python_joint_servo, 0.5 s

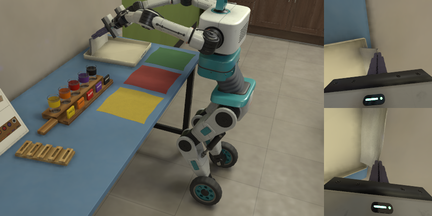R joints 101 6 -121 48 -106 33 -33, 813 -64 127, 81 12 -57, 57 9 82, 2. L joints 105 9 -123 61 61 -48 -7, 785 123 128, 81 12 -57, 57 9 82, 2. Torso joints 284. Base. Camera -395 1803 961, 33 -77 -55, -91 -42 4
right.servo_j([1.765, 0.097, -2.116, 0.844, -1.845, 0.569, -0.584])
right.gripper.move(0.002)
left.servo_j([1.834, 0.160, -2.150, 1.058, 1.062, -0.840, -0.127])
left.gripper.move(0.002)
torso.move(0.284)
base.move(0.000, 0.000, 0.000)

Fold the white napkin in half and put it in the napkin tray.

right.servo_j([1.765, 0.097, -2.116, 0.845, -1.846, 0.569, -0.583])
right.gripper.move(0.003)
left.gripper.move(0.004)
